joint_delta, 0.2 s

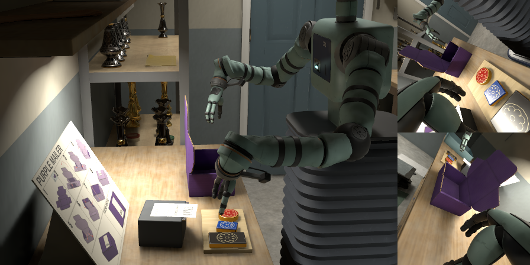R joints 16 50 -14 117 93 -86 3, 400 -228 939, 0 0 -100, 53 85 0, 55, tips 13 5 105, 18 73 105, 3 73 105. L joints 22 52 2 69 125 -111 -66, 454 443 914, 23 -2 -97, 0 100 -2, 70, tips 13 2 105, 18 -81 105, 4 -81 105. Torso joints 317. Base. Camera 578 1565 1452, -6 -95 -30, -100 7 0

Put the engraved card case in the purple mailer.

R498501501502500500500501t500500500i500500500m500501500 L521476499427467498424499t500500500i500500500m500500500 B500500500
